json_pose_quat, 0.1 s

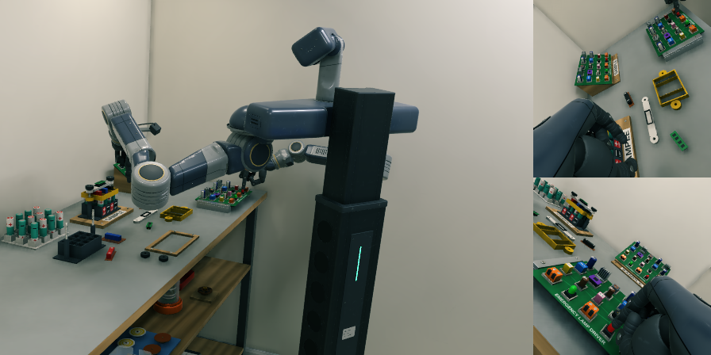R 536 -90 54, 14 38 -91, 48 78 40, 0, tips 21 44 80, 19 52 126, 6 44 75, -10 40 66, -22 38 60. L 404 411 169, 0 0 -100, -82 58 0, 11, tips 15 -28 124, 15 -65 125, 6 -43 74, -10 -40 66, -21 -39 59. Base. Camera -1181 1041 650, 79 -56 -26, -56 -82 9
{"right": {"position": [0.536, -0.090, 0.054], "rotation": [0.019, 0.259, 0.943, 0.207], "gripper": 0.000, "thumb": [0.021, 0.044, 0.080], "index": [0.019, 0.052, 0.126], "middle": [0.006, 0.044, 0.075], "ring": [-0.010, 0.040, 0.066], "little": [-0.022, 0.038, 0.060]}, "left": {"position": [0.404, 0.411, 0.169], "rotation": [0.001, 0.459, -0.888, 0.001], "gripper": 0.011, "thumb": [0.015, -0.028, 0.124], "index": [0.015, -0.065, 0.125], "middle": [0.006, -0.043, 0.074], "ring": [-0.010, -0.040, 0.066], "little": [-0.021, -0.039, 0.059]}, "base": [0.000, 0.000, 0.000]}

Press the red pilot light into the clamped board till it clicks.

{"right": {"position": [0.534, -0.088, 0.036], "rotation": [0.009, 0.256, 0.949, 0.185], "thumb": [0.021, 0.045, 0.080], "index": [0.020, 0.035, 0.119], "middle": [0.006, 0.043, 0.074]}, "left": {"position": [0.406, 0.411, 0.168], "rotation": [0.003, 0.459, -0.888, 0.000], "gripper": 0.010, "thumb": [0.016, -0.029, 0.124], "index": [0.016, -0.065, 0.125]}}
